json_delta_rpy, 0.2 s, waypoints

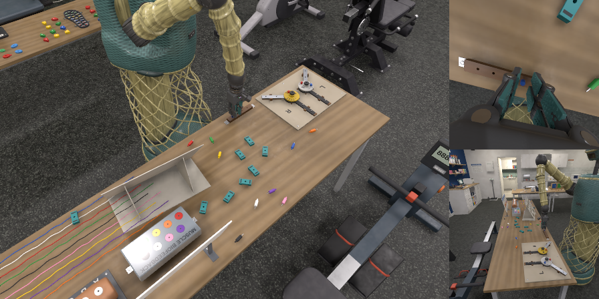R 520 -163 69, 0 0 -100, -41 -91 0, 22. Base. Camera 948 -1230 1232, -25 56 -79, 91 42 0

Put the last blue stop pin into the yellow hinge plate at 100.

{"arm": {"position": {"x": -0.1, "y": -1.6, "z": -29.7}, "rotation": {"roll": 0.2, "pitch": 0.3, "yaw": 0.0}}}
